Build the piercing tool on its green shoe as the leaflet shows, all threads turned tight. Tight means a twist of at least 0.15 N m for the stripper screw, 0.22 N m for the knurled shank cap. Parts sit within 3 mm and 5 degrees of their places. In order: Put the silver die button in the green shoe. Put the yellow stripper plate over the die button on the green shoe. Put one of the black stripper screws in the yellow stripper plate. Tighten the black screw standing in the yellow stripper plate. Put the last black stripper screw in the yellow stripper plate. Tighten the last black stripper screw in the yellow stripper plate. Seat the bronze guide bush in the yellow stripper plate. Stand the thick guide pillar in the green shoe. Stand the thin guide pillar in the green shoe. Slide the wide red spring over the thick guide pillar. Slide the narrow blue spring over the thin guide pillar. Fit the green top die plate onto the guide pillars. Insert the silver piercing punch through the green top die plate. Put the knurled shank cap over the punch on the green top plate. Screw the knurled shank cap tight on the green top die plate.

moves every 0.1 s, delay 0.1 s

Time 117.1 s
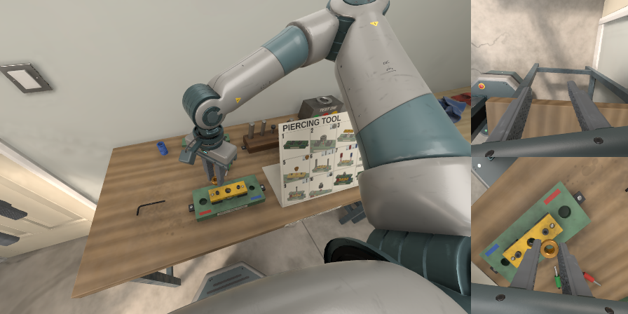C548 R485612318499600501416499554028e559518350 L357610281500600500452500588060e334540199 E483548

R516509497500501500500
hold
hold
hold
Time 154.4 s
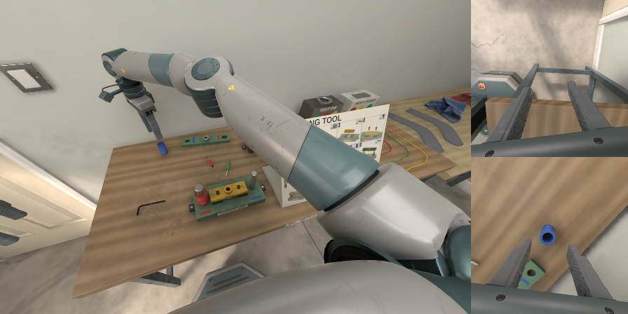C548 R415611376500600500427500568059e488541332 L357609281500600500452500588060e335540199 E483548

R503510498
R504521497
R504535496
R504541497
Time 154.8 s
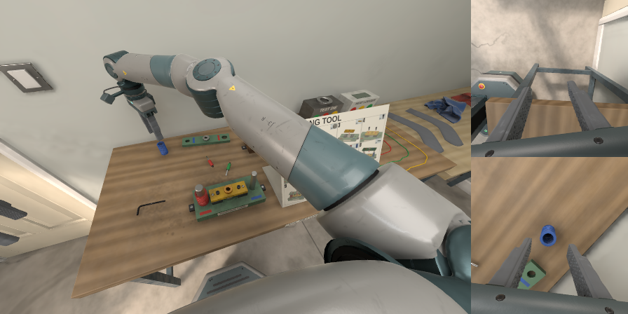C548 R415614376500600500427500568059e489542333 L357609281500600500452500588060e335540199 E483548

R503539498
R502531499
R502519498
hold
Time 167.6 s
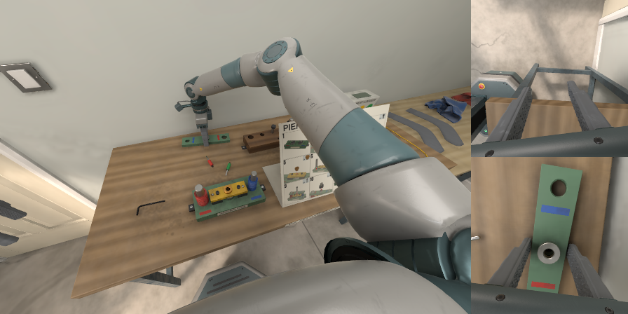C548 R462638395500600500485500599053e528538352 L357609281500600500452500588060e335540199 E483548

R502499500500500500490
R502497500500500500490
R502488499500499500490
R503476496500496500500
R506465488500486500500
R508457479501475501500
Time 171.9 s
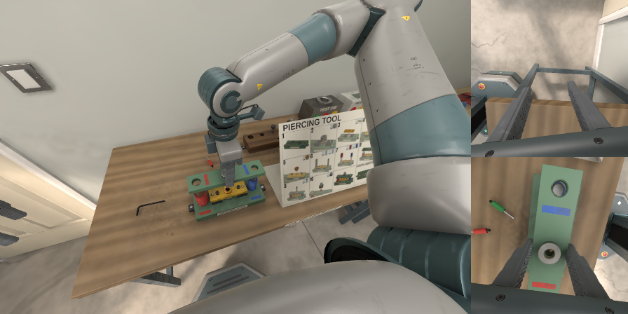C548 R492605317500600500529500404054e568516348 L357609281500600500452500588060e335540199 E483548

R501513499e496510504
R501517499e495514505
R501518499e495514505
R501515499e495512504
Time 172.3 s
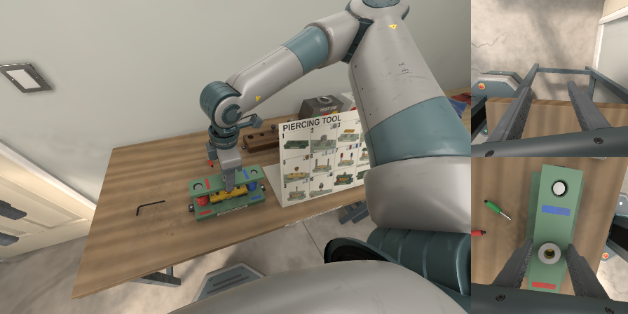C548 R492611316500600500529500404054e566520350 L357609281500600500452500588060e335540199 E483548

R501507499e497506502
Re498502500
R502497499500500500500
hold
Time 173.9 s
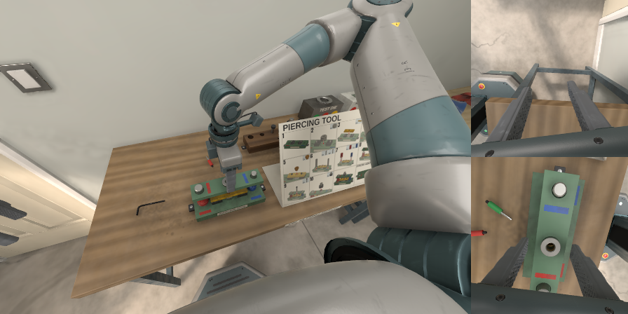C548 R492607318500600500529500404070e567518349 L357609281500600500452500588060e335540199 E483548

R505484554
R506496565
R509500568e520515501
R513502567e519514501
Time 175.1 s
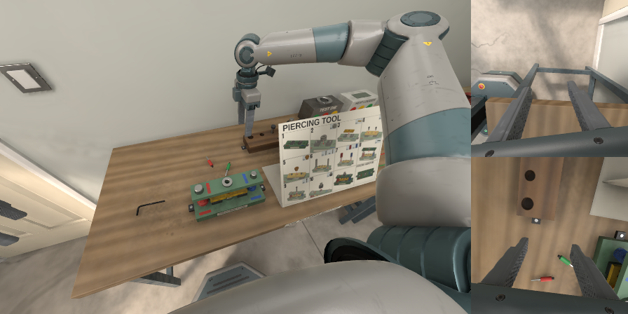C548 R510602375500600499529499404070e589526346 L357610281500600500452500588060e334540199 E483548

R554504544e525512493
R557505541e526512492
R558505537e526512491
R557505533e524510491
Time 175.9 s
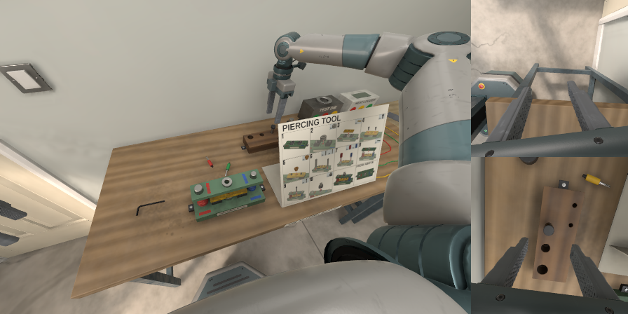C548 R543606398500600499529500404070e605533341 L357609281500600500452500588060e334540199 E483548

hold
R502499500
hold
hold
hold
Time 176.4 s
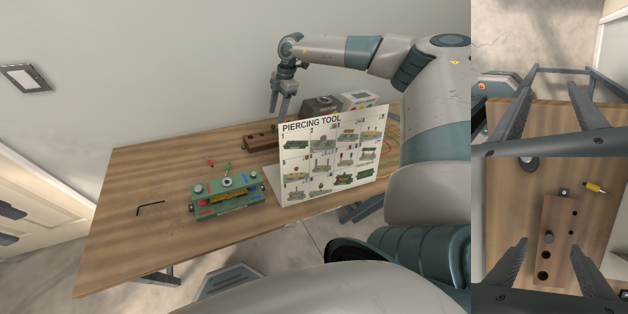C548 R545606400500600500529500404070e606533340 L357610281500600500452500588060e334540199 E483548

R500508499500500500478
R500518499
R500530499
R501535499
R501533499
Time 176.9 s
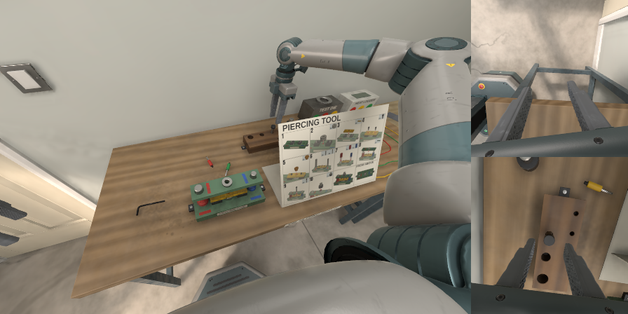C548 R545611400500600500529500404048e606535341 L357610281500600500452500588060e334540199 E483548

R501526499
R501516499
hold
hold
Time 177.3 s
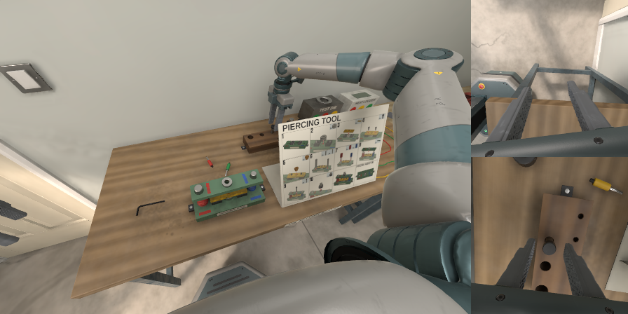C548 R545620400500600500529500404048e606540342 L357609281500600500452500588060e334540198 E483548

hold
hold
R500499499500500500460
R500499499500500500460
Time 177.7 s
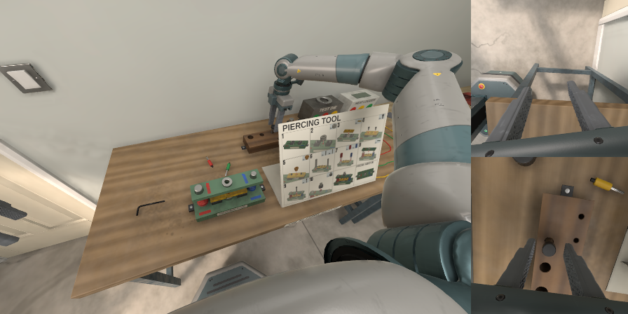C548 R545621400500600500529500404043e606540342 L357609281500600500452500588060e334540199 E483548

R500499499500500500473
hold
R501493499
R501483499e498489499
R501467499e498482498
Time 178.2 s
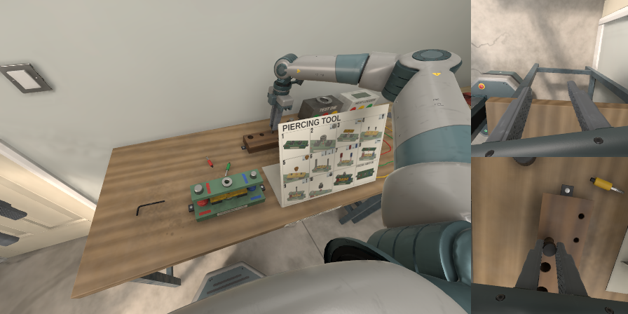C548 R545621400500600500529499404021e606540342 L357609281500600500452500588060e334540199 E483548

R501450499
R497439494
R491435484
R484440472
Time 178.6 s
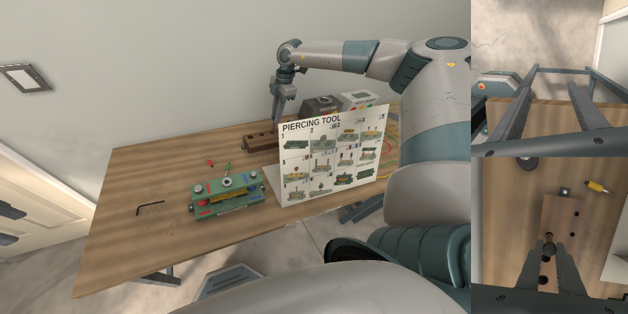C548 R545608399500600500529500404021e606533340 L357609281500600500452500588060e334540198 E483548

R477446461
R472453453
R469458448e495475494
R467464445e493475495
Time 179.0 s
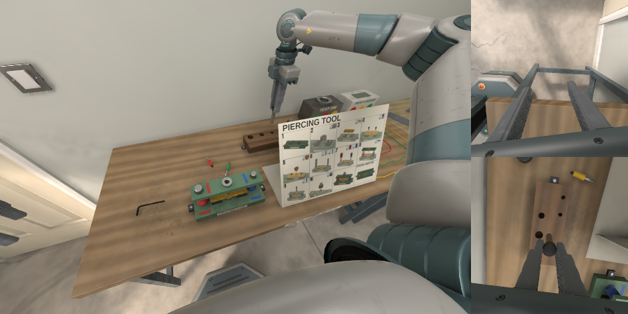C548 R538590389500600500529500404021e607525338 L357609281500600500452500588060e334540199 E483548

R465469442e491476496
R464475440e488478498
R463482439e484480500
R462490438e481482502
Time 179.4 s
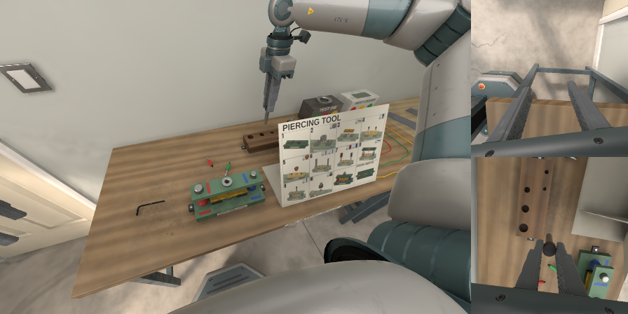C548 R527579371500600501529500404021e604517336 L357609281500600500452500588060e334540199 E483548

R461497437e477483504
R461503437e474484506
R461508437
R462512437
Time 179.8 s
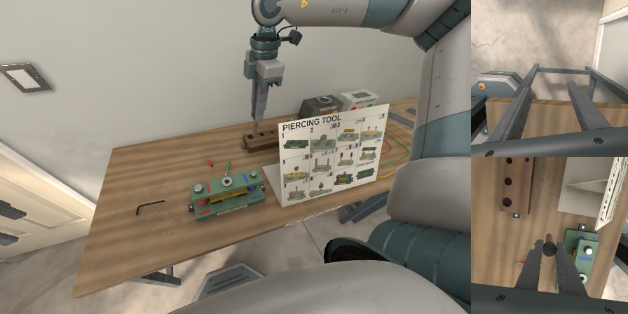C548 R514577352501600501529500404021e598510337 L357609281500600500452500588060e334540199 E483548

R463517438
R464520439e456489510
R465523442e453489509
R469522449
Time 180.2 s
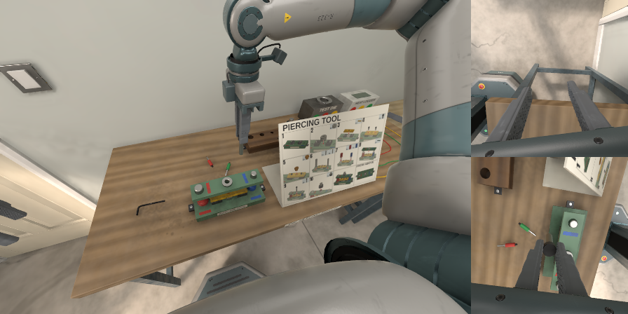C548 R502582332501600501529500404021e586506340 L357609281500600500452500588060e334540199 E483548

R476519459
R484513471
hold
hold
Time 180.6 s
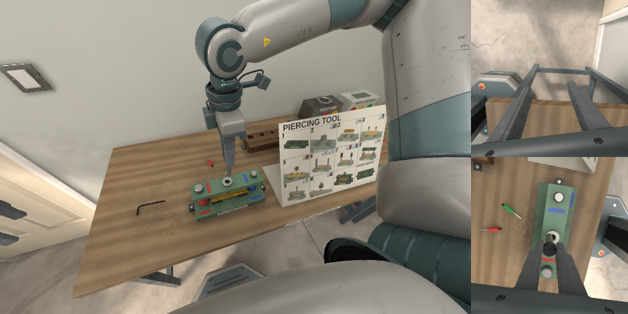C548 R493588318501600500529500404021e573503342 L357609281500600500452500588060e335540199 E483548

hold
hold
R500499499
R500500499
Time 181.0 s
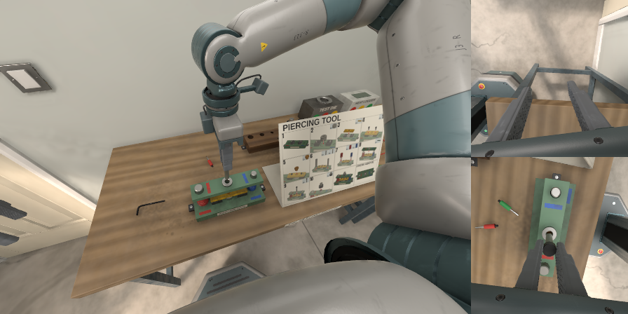C548 R492589317500600500529500404021e571503342 L357609281500600500452500588060e334540199 E483548

R501506499
R501512499501500501500
R502515499
R501514499
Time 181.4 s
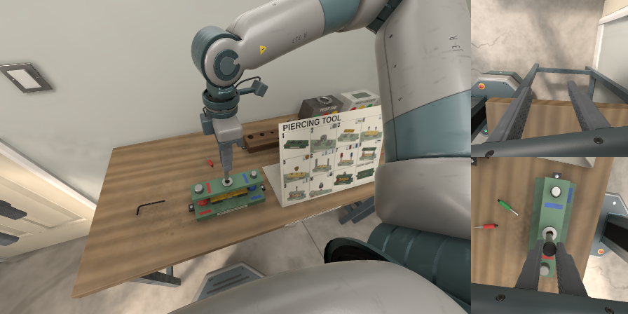C548 R492590317500600500529500404021e571504343 L357609281500600500452500588060e335540199 E483548

R501516499500500500500
R501520498
R501524499
R501527499e493514508
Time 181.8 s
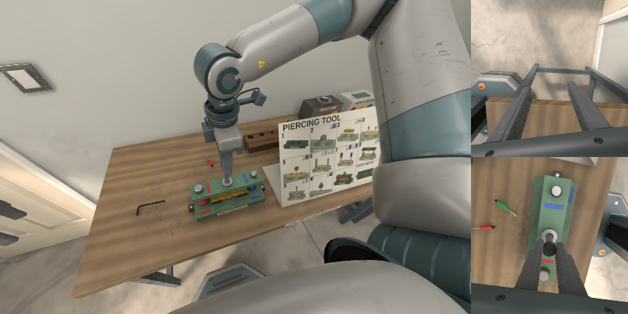C548 R492596317500600500529500404021e569507345 L357609281500600500452500588060e334540199 E483548

R501527500e492514507
R501526499
R501523499
R501518499
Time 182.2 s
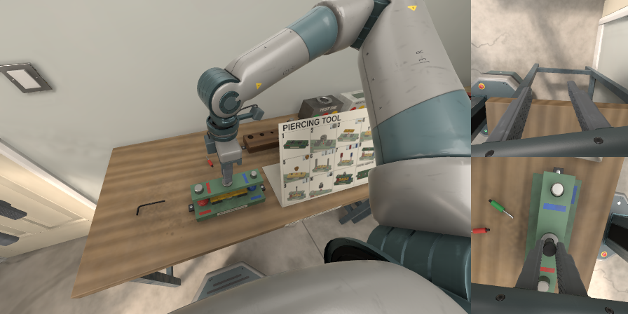C548 R492605317500600500529500404021e567512347 L357609281500600500452500588060e334540199 E483548

R501511499
R501505499
hold
hold
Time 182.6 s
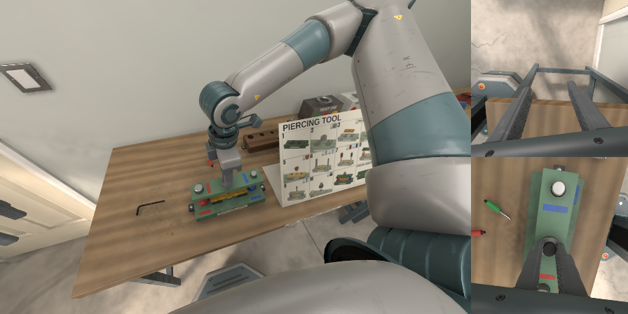C548 R492610316500600500529500404021e566515348 L357609281500600500452500588060e334540199 E483548

R501500499500500500540
R501500499500500500540
R501500499500500500539
hold
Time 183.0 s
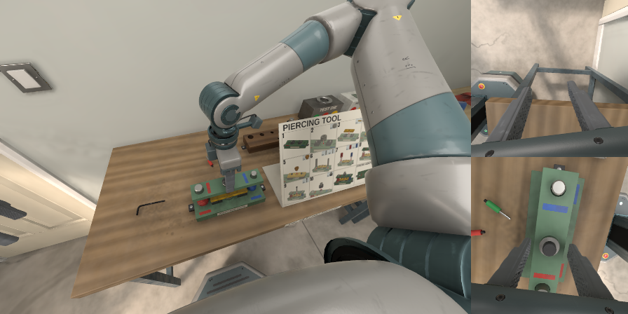C548 R492610316500600500529500404062e566515348 L357609281500600500452500588060e335540199 E483548

hold
hold
R501498500
R502489500
R503478502500502500500
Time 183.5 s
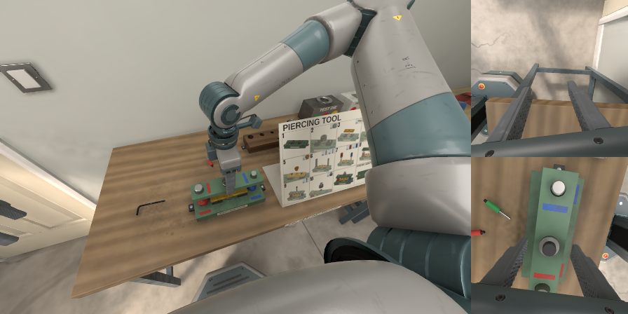C548 R492610317500600500529500404072e566515348 L357609281500600500452500588060e334540199 E483548

R511469513500510501500
R521466525500520501500e539483486
R533470539500529500500
R540476549500536500500
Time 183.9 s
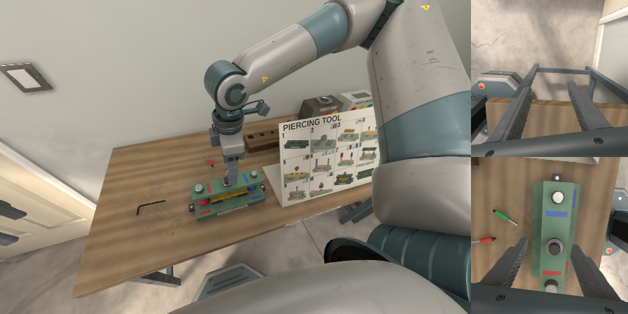C548 R496601321500600500517500401072e572511346 L357609281500600500452500588060e335540199 E483548

R543484554500539500500
R544489556500541500500
R544494556500542500500e545507485
R544497556500542499500
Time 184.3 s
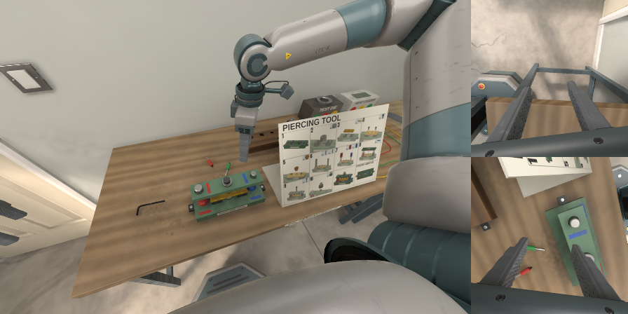C548 R509595339499600500474499404072e591511340 L357609281500600500452500588060e334540199 E483548

R545501556501542499500
R545505557501541499500
R545509557501541500500
R544512557501541500500e521513493
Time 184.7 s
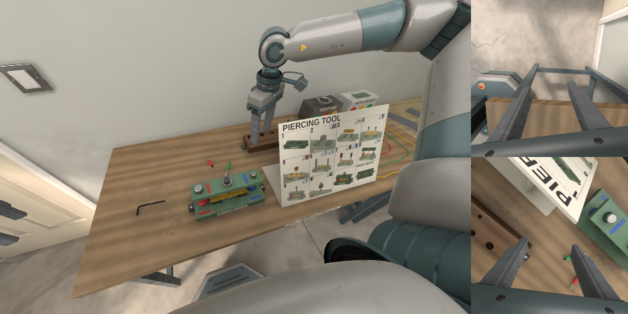C548 R523596357499600499432499426072e603514336 L357610281500600500452500588060e334540199 E483548

R544514556501541500500e516512495
R544515555501541499500e512511497
R544515555501540499500e508512500
R543515556501540499500e504512502
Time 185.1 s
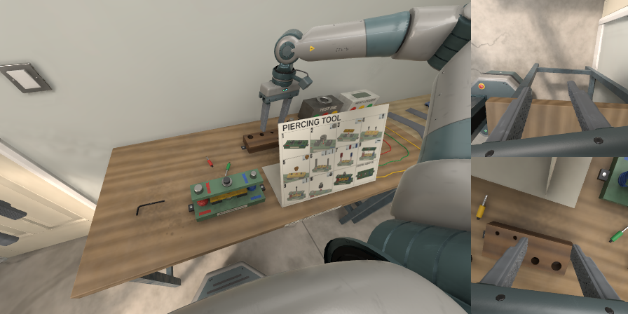C548 R537601375499600499407499464072e610519334 L357609281500600500452500588060e334540199 E483548

R543515556501540499500e500511504
R543515556501541500500
R543514556501541500500e495519510
R543514556501541500500e493523512
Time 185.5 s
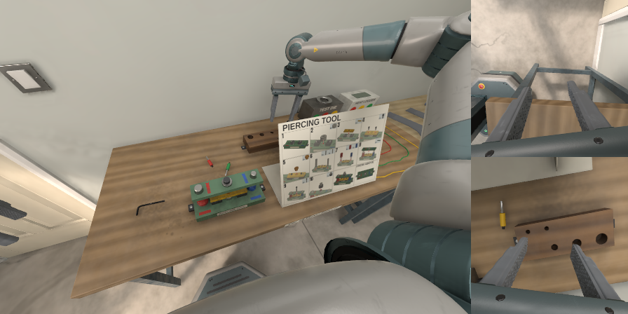C548 R551605394499600499400499509072e611522334 L357609281500600500452500588060e334540199 E483548

R543515556501540499500
R543515556501540499500
R541514554501539499500
R538513551501537500500
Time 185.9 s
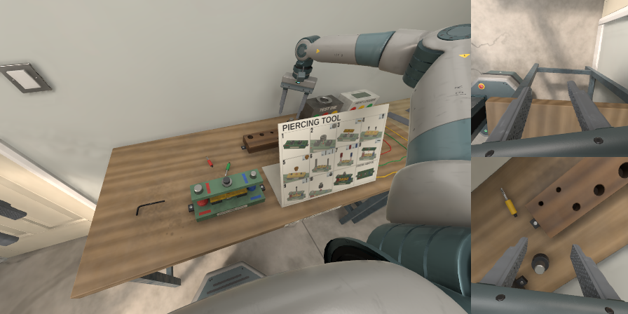C548 R565611412500600499415500553072e608529338 L357609281500600500452500588060e334540199 E483548

R531511542501531500500
R523508532501523500500
R513504519501514499500
R506501509
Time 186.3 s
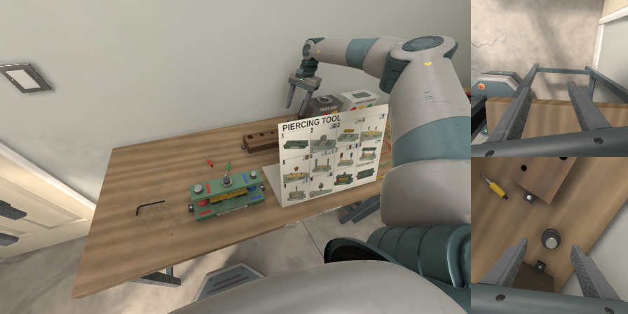C548 R575614425499600499437500578072e601535343 L357609281500600500452500588060e334540198 E483548

hold
hold
hold
hold
hold
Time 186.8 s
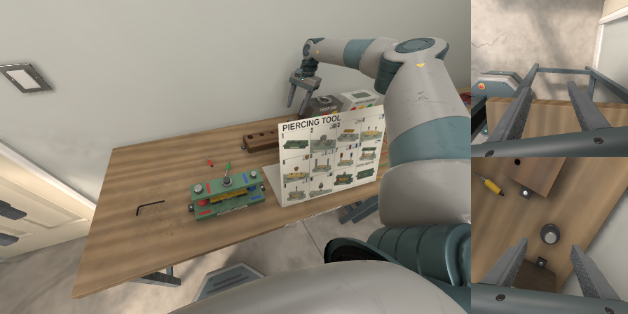C548 R576615427500600500440500580072e599536345 L357609281500600500452500588060e334540198 E483548

R499499499
hold
hold
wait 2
R500507499
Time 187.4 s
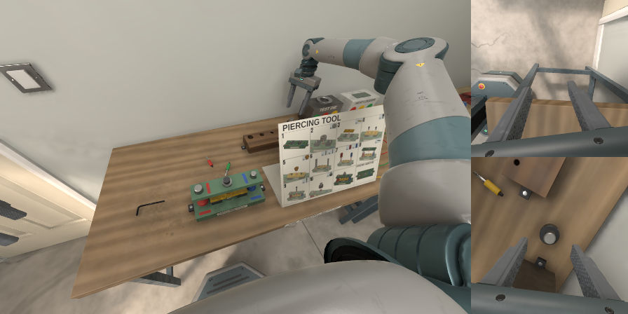C548 R576615427500600500440500580072e598536345 L357609281500600500452500588060e334540198 E483548

R500517499
R500530499
R501538500
R501542499
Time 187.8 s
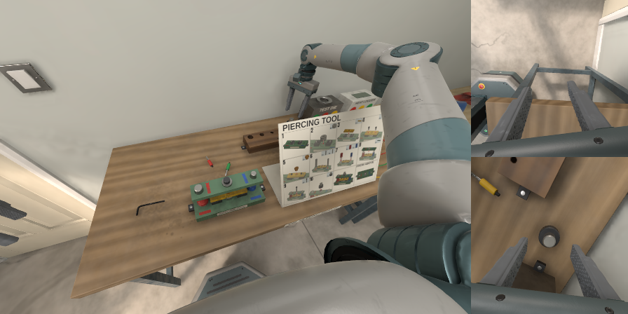C548 R576621427500600500440500580072e598538345 L357609281500600500452500588060e334540199 E483548

R501540499
R500533499
R500525499501500500500
R500515499
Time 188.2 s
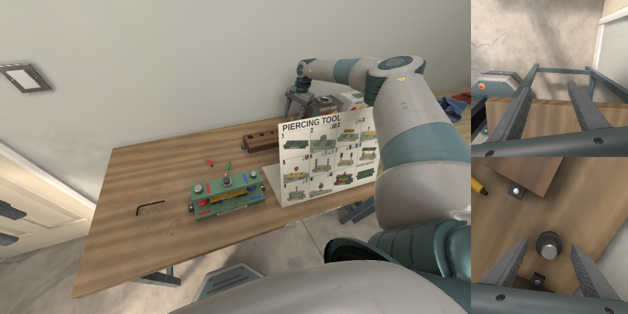C548 R576633427500600500440500580072e597545346 L357609281500600500452500588060e334540198 E483548

R501507499
hold
hold
hold
R500499499500500500460
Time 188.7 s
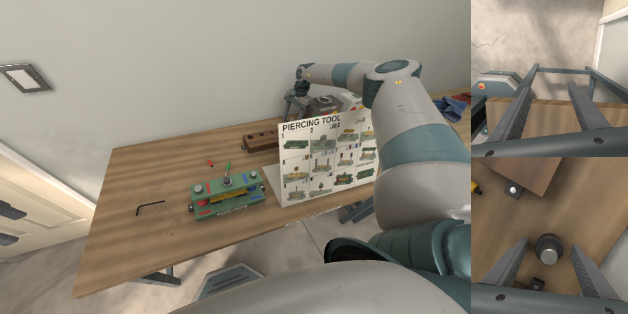C548 R576636427500600500440500580072e597547347 L357609281500600500452500588060e334540198 E483548

R500499499500500500460
R500499499500500500460
R500499499500500500490
R500497498500500500490
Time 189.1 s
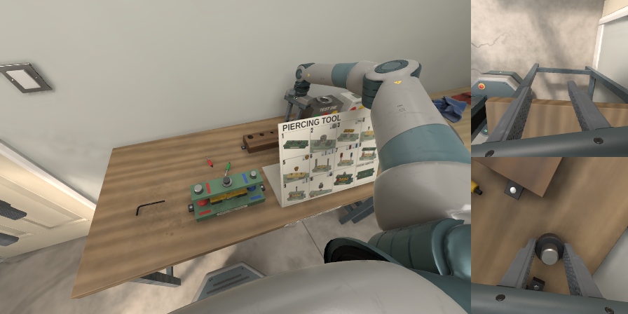C548 R576636427500600500440500580044e597547347 L357609281500600500452500588060e334540198 E483548

R500488498500499500490
R497476496500496500500
R487462491500487500500e503477495
R475452484500476500500e504470494
R463450477500464500500e503468494
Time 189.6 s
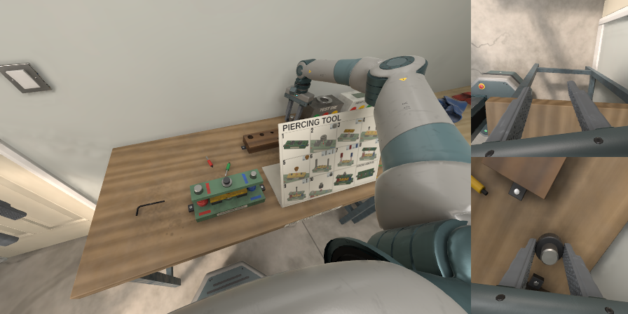C548 R575631426500600500437500577044e598544346 L357609281500600500452500588060e334540198 E483548

R456450473500457500500e502470494
R452452471500453501500e499472495
R451452470499452501500e496475496
R451454468499451501500
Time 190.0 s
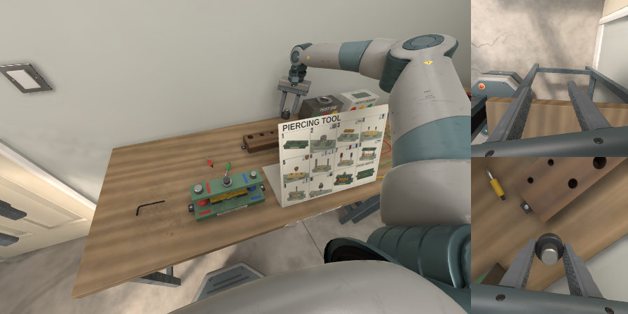C548 R562616419500600501410500543044e600533343 L357609281500600500452500588060e334540198 E483548

R451456466499451500500
R450461462500450500500
R450465459500449500500
R450471454500448500500
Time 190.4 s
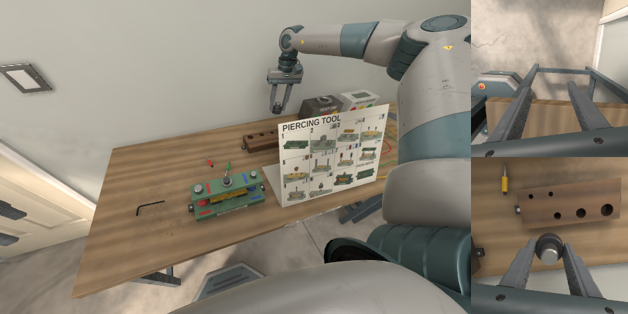C548 R545602408500600501401500490044e599526342 L357609281500600500452500588060e334540198 E483548

R451477451499448500500e489486500
R453484447499449500500e489488501
R454489444499450500500e488491502
R455494441499451500500e488494503
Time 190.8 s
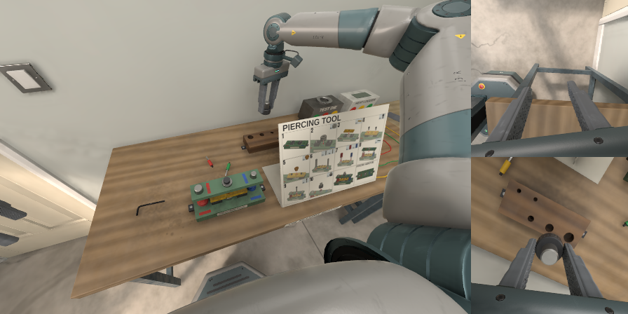C548 R529594394500600501423501436044e597521341 L357609281500600500452500588060e334540198 E483548

R457497440499451501500e486496504
R459500439499451501500
R462501438499451501500
R465503435499451500500
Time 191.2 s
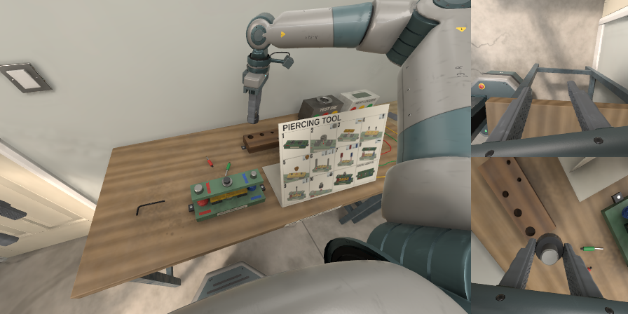C548 R515592375500600501468501405044e594518342 L357609281500600500452500588060e334540199 E483548

R467504434499451500500e479500508
R470506432499451500500e477499508
R474507432499451500500e475499508
R477509430499451500500e474500508
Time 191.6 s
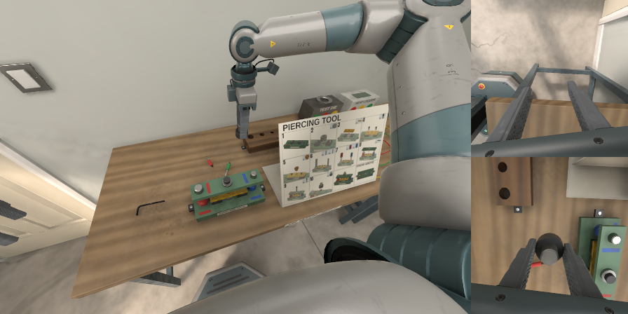C548 R503594354500600501523501403044e587518344 L357609281500600500452500588060e334540199 E483548

R481510430499452500500e470501508
R482511431499453500500e468502509
R484510435499456500500e466503509
R487508445499463500500e469503508
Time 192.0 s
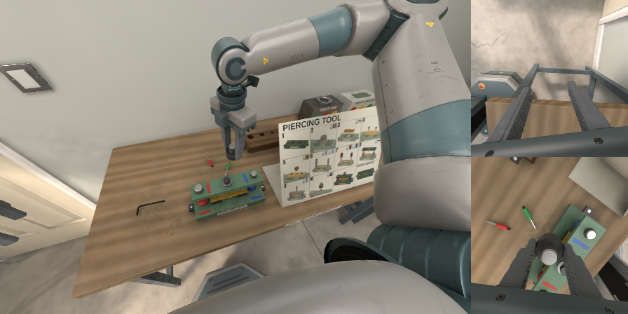C548 R496597332500600501571501429044e578517347 L357609281500600500452500588060e334540199 E483548

R491506458499472500500e474503506
R495503474499483501500e484502503
hold
hold
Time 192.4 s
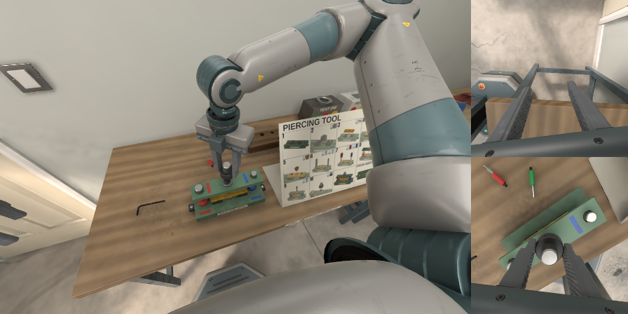C548 R492600317500600501591500459044e569518349 L357609281500600500452500588060e335540199 E483548

R501499499499500500500
hold
hold
R501499499
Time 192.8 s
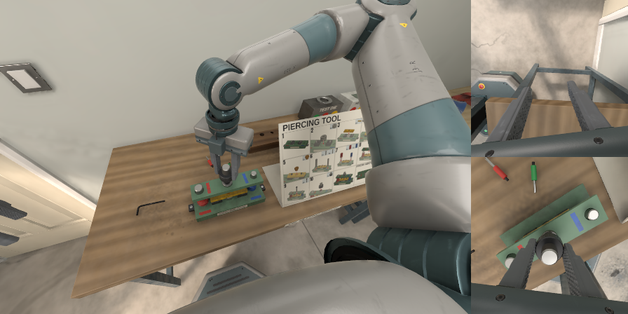C548 R492600316500600500592500461044e569518349 L357609281500600500452500588060e334540199 E483548

hold
R502499499
R503499499
hold
hold
